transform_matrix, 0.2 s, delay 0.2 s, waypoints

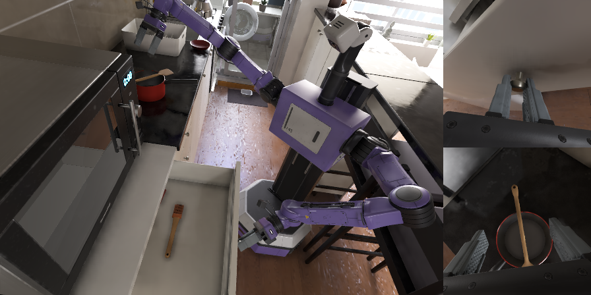R 502 -656 418, 57 6 -82, 11 -99 0, 94. L 606 159 64, 89 -21 -39, -45 -49 -75, 21. Camera 953 323 856, -52 -50 -69, -76 64 12
right matrix: 0.812 0.108 0.574 0.502 0.089 -0.994 0.061 -0.656 0.577 0.001 -0.817 0.418; gripper: 0.094
left matrix: 0.032 -0.447 0.894 0.606 -0.847 -0.486 -0.213 0.159 0.530 -0.751 -0.395 0.064; gripper: 0.021

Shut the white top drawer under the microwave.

right matrix: 0.814 0.108 0.570 0.503 0.089 -0.994 0.062 -0.658 0.573 0.000 -0.819 0.416
left matrix: 0.025 -0.450 0.893 0.675 -0.849 -0.481 -0.219 0.089 0.528 -0.752 -0.394 0.063; gripper: 0.000
